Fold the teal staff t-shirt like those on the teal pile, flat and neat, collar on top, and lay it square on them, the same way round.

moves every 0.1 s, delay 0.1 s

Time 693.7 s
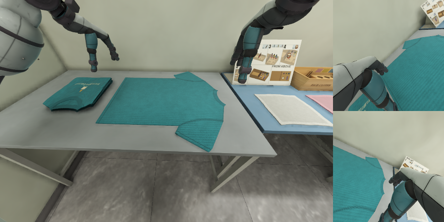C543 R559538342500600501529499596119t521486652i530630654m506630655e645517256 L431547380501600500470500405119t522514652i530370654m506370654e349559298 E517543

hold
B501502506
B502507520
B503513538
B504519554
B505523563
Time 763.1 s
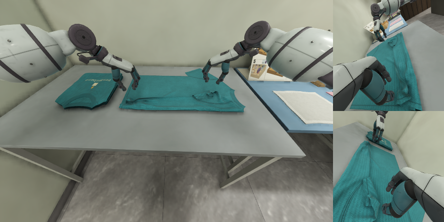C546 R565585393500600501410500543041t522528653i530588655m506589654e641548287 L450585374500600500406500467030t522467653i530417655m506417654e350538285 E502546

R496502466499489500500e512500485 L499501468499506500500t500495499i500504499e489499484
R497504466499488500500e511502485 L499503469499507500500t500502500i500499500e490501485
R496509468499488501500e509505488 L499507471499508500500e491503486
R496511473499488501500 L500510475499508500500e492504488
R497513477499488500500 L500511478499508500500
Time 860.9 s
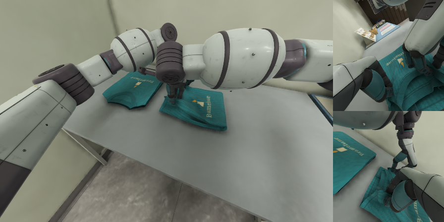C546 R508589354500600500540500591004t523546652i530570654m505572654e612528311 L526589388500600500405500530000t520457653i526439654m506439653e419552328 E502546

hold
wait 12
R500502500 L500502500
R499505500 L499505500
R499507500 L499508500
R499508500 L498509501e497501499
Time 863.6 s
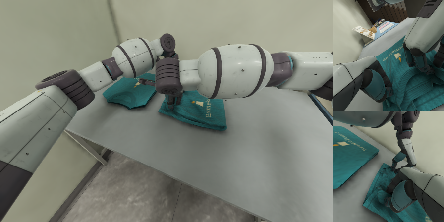C546 R507599354499600501540500591004t523546652i530571654m505572654e610534313 L525599389500600500405500530000t520457653i526439654m506439653e417557327 E502546

hold
R500501500
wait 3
Rt501517494i499488495m501495498 Lt504479493i503514494m500503498
Rt499502499i499500499m501505500 Lt503494498i504499500m499490501
Rt499484501i500516501m500516501 Lt501512500i503477502m500478502
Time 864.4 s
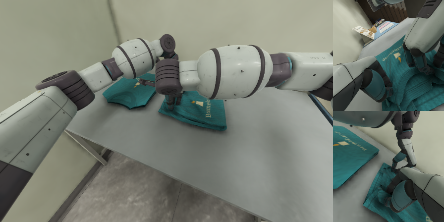C546 R507599354499600501540500591006t523546652i530572654m506573654e610534313 L524599388500600500405500530000t521456653i529437655m506437653e417557327 E502546

Rt498476501i500521500m500516500 Lt500521501i501473501m500473502
Rt499476501i500521500m500516500 Lt500523501i500474499m500482500
Rt499488500i500510500m500508500 Lt500512500i500479496m500484499
Rt500497500i500502500 Lt500503500i500485497m500488499
Li500490498m500491500
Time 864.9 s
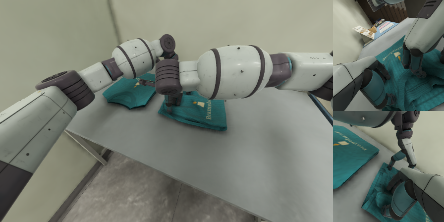C546 R507599354499600501540500591052t521522653i530594655m506593654e610534312 L524599388500600500405500530054t521477653i530402653m506405654e417557327 E502546

Li500498500
R500501500 Lt500494500i500501502
Lt501487498i500507502m500503500
R500502500 Lt501480496i500512500m500507499
Lt502479495i500514499m500508499
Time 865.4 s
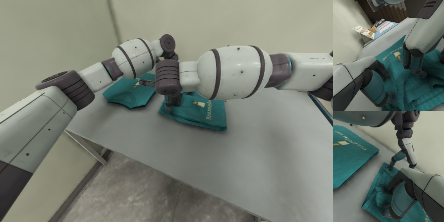C546 R507599354499600501540500591051t521522653i530594655m506593654e610534312 L524599388500600500405500530039t522465651i530406654m506405653e417557327 E502546

Lt501489497i500509499
R500501500 Lt500499500i500502500m500503500
Lt499505503i500498501m500502501
Rt500501500 Lt499507503i500497501
hold
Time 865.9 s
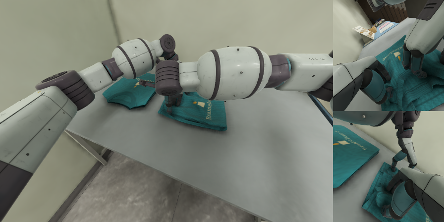C546 R507600354499600501540500591050t521523653i530594655m506593654e610534313 L524599388500600500405500530027t522459651i530412654m506411654e417557327 E502546

R500501500 Lm500501500
Lt499503501
Li500499500
Lt500503501
R500501500 Li500498500
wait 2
Rt500499500 Lt500501500
R500501501
Lm500499500
R500501500t501499501 Lt500501500
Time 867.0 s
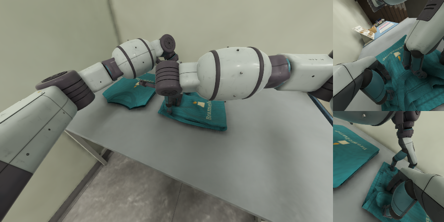C546 R507600354499600501540500591050t521523653i530594655m506593654e610534313 L524599388500600500405500530034t522464653i530409654m506412654e417557327 E502546

hold
R500501500m500501501
hold
hold
Rm500501500
hold
Rt500500499
hold
R500501500
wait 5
R500502500
R500501500
Rt500500501
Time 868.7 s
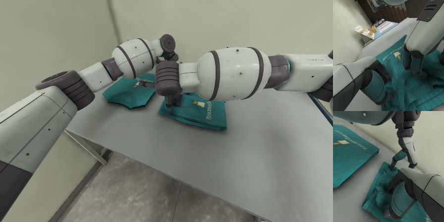C546 R507600354499600501540500591050t521523653i530594655m506593654e610535313 L524599388500600500405500530035t522465653i530409654m506411654e417557327 E502546

hold
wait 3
R500502500
R500501499 L499501501
R499501498t500500499 L498501501
R499501498 L497500501
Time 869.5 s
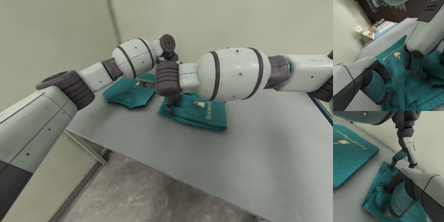C546 R507600354499600501540500591050t521523654i530594655m506594654e610535313 L524599389500600500405500530035t522465653i530409654m506411654e417558327 E502546

R499501498 L497500501
R499501498 L497500501
R499501498t500499500 L497501501
R499501498 L497500501
R499501497 L497500501
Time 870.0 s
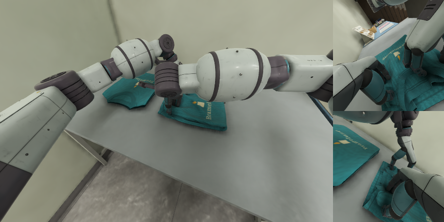C546 R506600353499600501540499591051t521523653i530594655m506594655e610535313 L523599389500600500405500530035t522465653i530409654m506411654e416558327 E502546

R499501497 L497500502
R498501497m499499500 L497501502
L497501501
R499501498 L496500501
R499501497 L496500501
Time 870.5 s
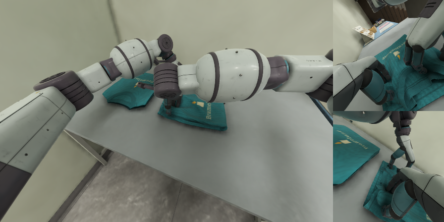C546 R506600352499600501540499591051t521523653i530594655m505594655e610535313 L522599389500600500405500530035t522465653i530409654m506410654e416558327 E502546

R499501497m501498499 L497500501
R499501498 L498500501
R499501498m501498500 L498500501
R499501499
hold
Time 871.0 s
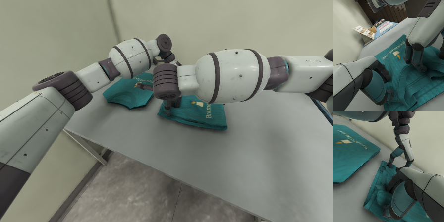C546 R505600350499600501540499591051t521523653i530594655m506594654e609535313 L520599390500600500405500530035t522465653i530409654m506410654e415558327 E502546

Rm500498500
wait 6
R500498500 L500497500
R500494500499500500500 L500494500
R500491500m499498500 L500490500
R500489500m499500500 L499489500
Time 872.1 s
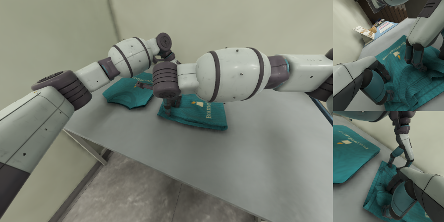C546 R505599350500600500540500592050t521523653i530593655m506592654e609535313 L520598390500600500405500530035t522465653i530409654m506410654e415557327 E502546

R500487500m500501500 L500487500501500499500
R500486500 L500487500
R499486501 L500487500500500500500t500510501m500499501
R500488501500500499500 L500488500t500512501i500498501m500496501
R500490500e500489500 L500489500t500510500
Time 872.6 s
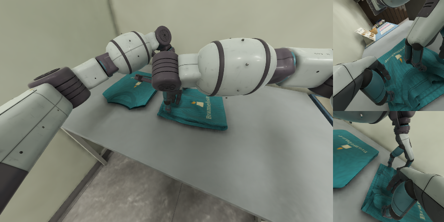C546 R505592351500600500540500591050t521522653i530593655m506593654e609532313 L520591390500600500405500530044t522473654i530408654m506409655e415554327 E502546

R500491500e499491500 L500491500
hold
hold
hold
L500500501
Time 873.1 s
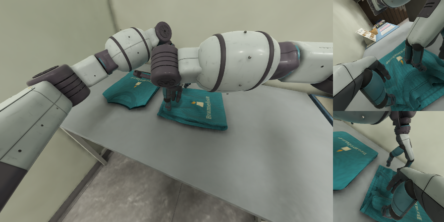C546 R505589350500600500540500591050t521522653i530593655m506593654e609529313 L520588390500600500405500530050t521477653i530407655m506407655e415553327 E502546

hold
Rt500497500i500503500m500504500 L499499500t500502500i500498500m500498500
R499499499500499500500 L498500501500500499500t500506500i500494500m500494500
R498499498i500502500 L496501503t500507500i500494500m500494500
R497500497501499499500 L495501504500499499500
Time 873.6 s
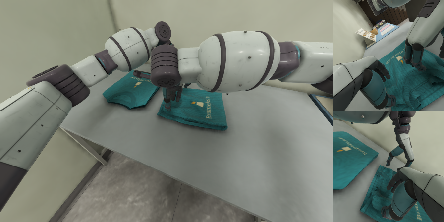C546 R505589350500600500540500592056t521520653i530596655m506597654e609529313 L519588390501600500405501530060t521482653i530402655m506402655e414553327 E502546

R497501497502499499500 L494501504499499498500
R497501496503499499500 L493502505499499498500
R497502496503498499500 L492503505499499497500
R496503496503498499500 L492504506499499497500e494502498
R496505496503498499500 L492507506499499497500
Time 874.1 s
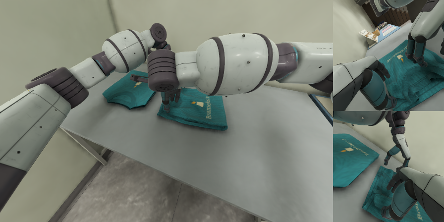C546 R503590348502600505537495593056t521520653i530596655m506597654e607529314 L516589393506600499404506529064t521484653i530401655m506400655e412555326 E502546

R496507496503498499500 L492508506499499497500
R497509496503498499500 L493511505499499496500
R497511497503498499500 L494511504499499496500
R498511497503498499500 L496512503499499497500
R499511498503498499500e498502501 L497511502500499498500
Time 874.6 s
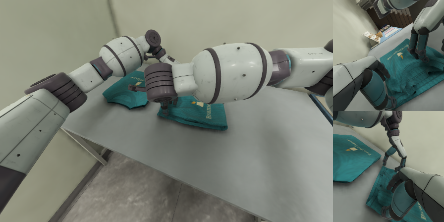C546 R502594347504599510534489593056t521520653i530596655m506597654e606532315 L513594395512599497404512527064t521484653i530401655m506400655e410559325 E502546

R499510499503498499500 L498511501500499498500
R499509499 L499508500499499498500
R499508499501499500500 L499508500499499498500
R500507500501499500500 L500507500
R501505500 L500505500
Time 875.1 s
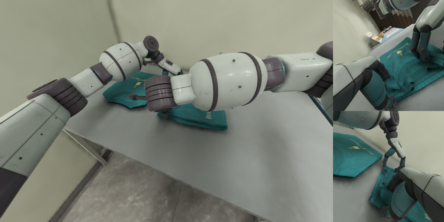C546 R501599347504599514531486594056t521520653i530596655m506597654e605533315 L512599396515599496404515525064t521484653i530401655m506400655e409563324 E502546

hold
hold
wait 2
R500501500 L500501500
R500502500 L500502500
R500503500 L500503500
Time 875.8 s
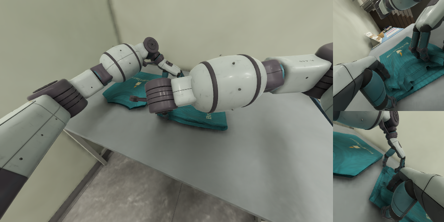C546 R502600347504599514531485594056t521520653i530596655m506597654e605534315 L512600396515599496404515525064t521484653i530401655m506400655e409564323 E502546

R500503500 L501503500
R500503501 L501503500
R500503501 L501503500
L500503501
Rt501500501 L500503501
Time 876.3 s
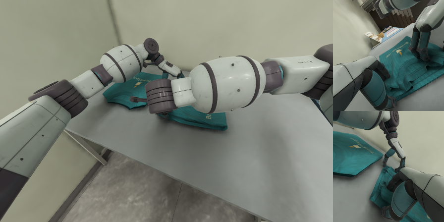C546 R501600347504599514531486594056t521520653i530596655m506597654e605534315 L512601396515599496404515525063t521484653i530401655m506400655e409564324 E502546

hold
L500504500m500499499
R500504501501500499500
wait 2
R501504501t501499500 Lm500500501
hold
Rt501499500 Lt501500501
hold
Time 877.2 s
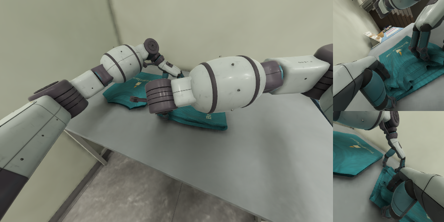C546 R502600347504599514531485594056t521520653i530596655m506597654e605534316 L512601396514599497404515525063t521484653i530401655m506400655e409564324 E502546

hold
Lt501501500
Rt501499500
hold
Lt502501500
hold
hold
hold
Lm500500499
hold
Rt501499501
hold
Lm500500501
Lt502501500
hold
hold
Rt501499500
hold
Lm500499500
hold
hold
Rt501499500
Lt501502501
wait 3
Rt501499500
Lt502502500
hold
Rt500502500i500497500m500497500 L501504501t501499500i500503500m500503500
R500504502t500505500i500495500m500495500 L502504500t500496500i500505500m500505500
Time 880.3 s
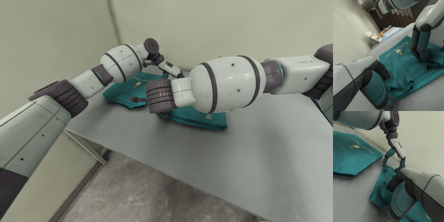C546 R502600347504599514531485594056t521520653i530596655m506597654e605534316 L512600396514599497404515525064t521484654i530401655m506400655e409564324 E502546

R501504503i500495500m500495500 L503504500i500505500m500505500
R502504504i500495500m500495500 L503504500t500496500i500506500m500505500
R502503504t500504500i500495500m500495500 L504504500t500496500i500506500m500505500
R502503504t500504500i500495500m500495500 L504504499t500496500i500506500m500505500
R501504504t500505500i500495500m500495500 L504504499t500496500i500507500m500505500
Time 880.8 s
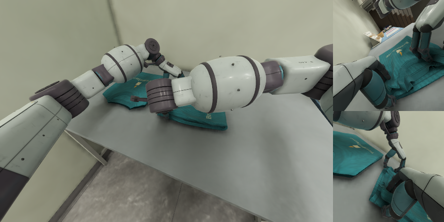C546 R502600348504599514531485594045t521523653i530588655m506589654e606535315 L514601395514599497404515525051t521480653i530409655m506408655e410564324 E502546

R501504504t500505500i500495500m500495500 L503504500t500495500i500507500m500505500
R502503504t500505500i500495500m500495500 L504504500t500495500i500507500m500505500
R502503505t501505500i500495500m500495500 L504504500t500495500i500507500m500505500
R502504505t500505500i500495500m500495500 L503504499t500495500i500507499m500505500
R501504504t500506500i500495500m500495500 L503504500t500495500i500508499m500505500
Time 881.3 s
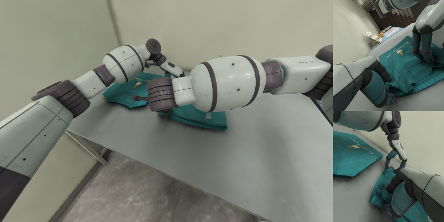C546 R502600349505599514531485594034t521527653i530581655m506582655e606535315 L516601395514599497404515525036t521474653i530419655m506416654e411565324 E502546

R501503504t500506500i500494500m500494500 L503504500t500494500i500507500m500505500
R502503504t500507500i500494500m500494500 L503504500t500494500i500505500m500505500
R502504504t501507500i500494500m500494500 L503504500t500494500i500506500m500505500
R501504503t500507499i500493499m500494499 L503504500t500494500i500507500m500505500
R501504503t500508499i500493499m500493499 L503504500t500493500i500507500m500505500
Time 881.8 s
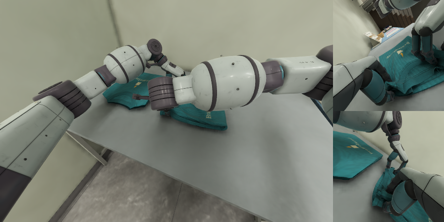C546 R503600351505599515531485594021t521533654i530573655m506575655e606535315 L517601395515599496404515525022t521467654i530428655m506423655e412565324 E502546

R502504504t500508499i500493499 L503504500t500492499i500508499m500505500
R502504504t501502500i500494500m500497500 L503504500t501492500i500509499m500505500
R502504503i500494500m500500499 L503505500t501497499i500504499m500506500
R501504503t501511498i500495498m500497499 L503505500t501497499i500502499m500506500
Rt502521495i499490495m500494498 L503505500m500506499
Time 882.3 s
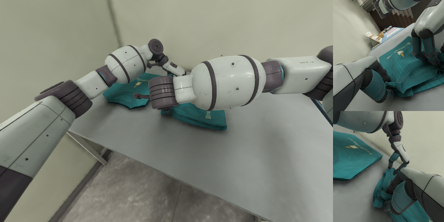C546 R503600352505599515531484594014t521534654i530567656m506570655e607535315 L519601394515599496404515525013t521465655i530434656m506429655e412565325 E502546

R501504502t503529491i499485493m501491497 L503504500m500507499
R501503501 Lm500506499
Rt503525492 Lm500506499
Rm500492497 Lt501489498i499505499m500502499
R501504501i499485494 Lt502479495i499511496m501504497
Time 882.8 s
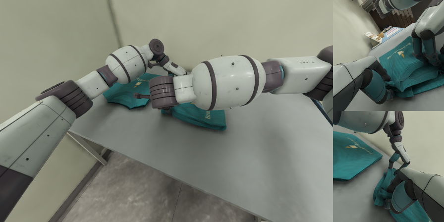C546 R503600353505599515531484594007t521540653i530566654m506569654e607535315 L519601394515599496404515525010t521465654i530435655m506436655e413565325 E502546

Ri499484494m500491497 Lt503471491i499516493m501507496
Lt503472491i499517493
Rt503525491m501491496 Lm500507497
Ri501483493m501491496
Rt503526491 Lt503473491i500518493m500508497
Lt503472491
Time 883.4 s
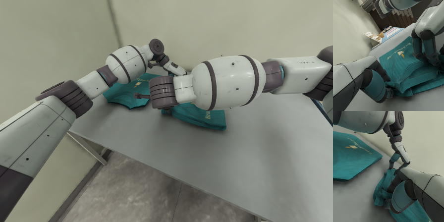C546 R504600353505599515531484594007t521540653i530566655m506568655e607535315 L519601394515599496404515525004t521461654i529436655m506438654e413565325 E502546

Ri498484493
R500504501 Li499518492m501508496
Lt503471490i499519492
hold
hold
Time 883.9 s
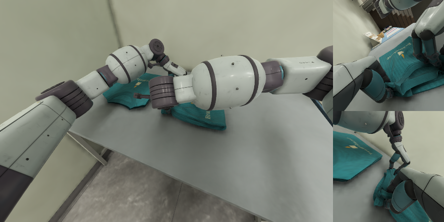C546 R503600353505599515531484594007t521540653i530566655m506568655e607535315 L519601394515599496404515525004t520462654i526437655m505439654e413565325 E502546

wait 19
R501502501 L501502501
R501500500 L501500501
R501497500 L501497501
R502493500 L501494501
R502489499 L502489500
R502487498 L502486500
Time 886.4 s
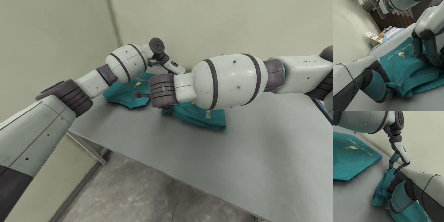C546 R504598352505599515531485594006t521540653i530565655m506568655e608534314 L520599394515599496404515525004t520462654i525437655m505439654e413564325 E502546

R502485498 L502484500
R502484499e503489498 L501484500
R502484499e502488498 L502485500
R502485499e502490498 L502486500
R501487499e501493499 L501487500
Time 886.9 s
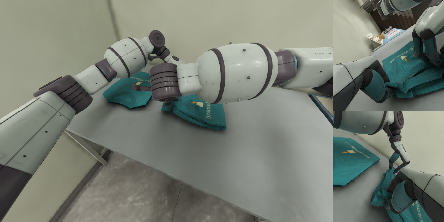C546 R505590351505599515531485594006t521540653i530565655m506568655e609529313 L521591394515599496404515525003t520462654i525437655m505439654e414560326 E502546

R501490499e501495499 L501490500
R501493499e501496499 L500493500
R501494500 L500494500
L500498499
R500498500
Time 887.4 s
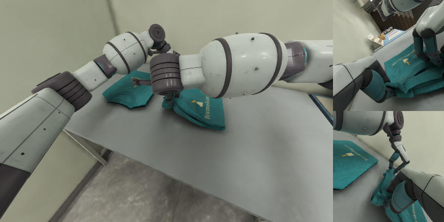C546 R506586351505599515531485594006t521540653i530565655m506568655e610527312 L521586393515599496404515525003t520462654i525437655m505439654e414558326 E502546

hold
R500500500
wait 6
R501497500 L501496500
R503493499 L502492500
R504490499 L503489499
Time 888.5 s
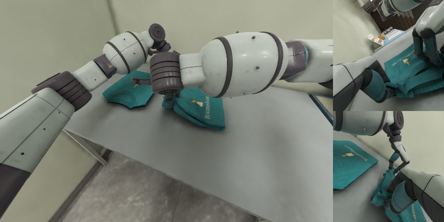C546 R506585351505599515531485594006t521540653i530565655m506568655e610526312 L521585393515599496404515525003t520462654i525437655m505439654e415558326 E502546

R503489498499500500500 L503490499e500492501
R503489499 L503489499
R503488499 L503488499500499500500
R504487499 L504488499
R505485498e507489495 L505486499
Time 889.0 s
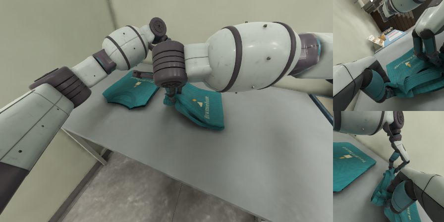C546 R508579350505599514531485594006t521540653i530565655m506568655e612523310 L523579393515599496404515525003t520462654i525437655m505439654e415554327 E502546

R506483498499499501500 L505484499500500501500
R506481498 L506482498
R507480498 L507481498500499501500
R507479498 L507480498
R508477498499500500500e508487492 L508478498e503494500
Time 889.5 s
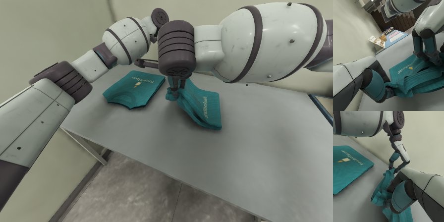C546 R511571349504599513530486594006t521540653i530565655m506568655e616519307 L526571392514599496404514524003t520462654i525437655m505439654e418550328 E502546

R509475497e509485491 L508477497501500501500e506485503
R510473497499499500500e510486490 L509476497e507481503
R510471497e511487489 L510473497500499501500e507479502
R511473497499499500500e512488489 L510475497500498501500
R511471498499499500500e511488489 L510473498
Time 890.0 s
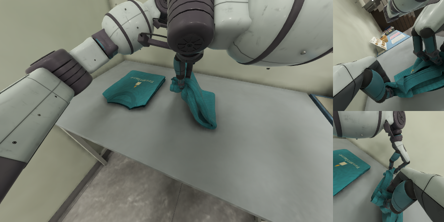C546 R516557348504599512529488595006t521540653i530565655m506568655e622512302 L530559391512599497403513523003t520462654i525437655m505439654e422541330 E502546

R511472498498499500500e510488489 L509473499500499501500
R511472498498498500500e512489488 L507475499500498501500
R510472499499497500500e511489488 L506475500501497501500
R508473499499497501500 L504475500501497501500
R507475500499497501500 L502476501500497501500
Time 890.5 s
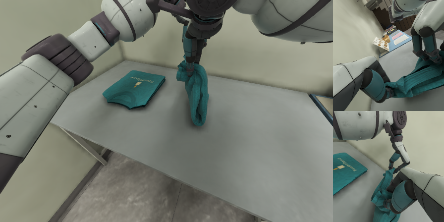C546 R521543347503599510526490596006t521540653i530565655m506568655e627506296 L534545390510599498402511519003t520462654i525437655m505439654e426532330 E502546

R506477501499497500500 L500478503500496501500
R505479502499496500500 L499480504500496501500
R503481502499496500500 L497482503500496501500
R503483503499495500500e504494494 L496483504500495500500
R502484503500495500500e503493494 L495484504501495500500
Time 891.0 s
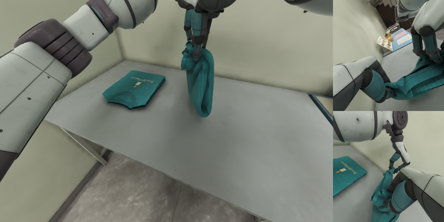C546 R524532347502600508520492598006t522540653i530565655m506568655e629504293 L534535392509600499401509513003t519462654i525437655m505439654e427526330 E502546

R502485503500496500500m500491496 L495487504501496500500
R502487503500497500500 L495488503500496501500
R501489503499497500500 L496489504500496501500
R501490502499497500500 L496489504500497500500
R500490502500497500500 L496491503500497500500
